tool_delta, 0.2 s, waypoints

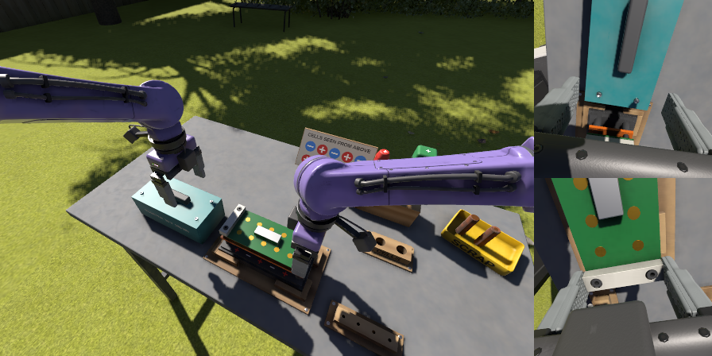R 85 468 243, 0 100 0, 45 0 89, 85. L -195 420 387, 0 100 0, 45 0 89, 94. Base. Head 3 45. Camera 570, 0 71 70, 100 0 0

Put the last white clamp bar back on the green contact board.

R500500500500500500493 L552499505 B500500500
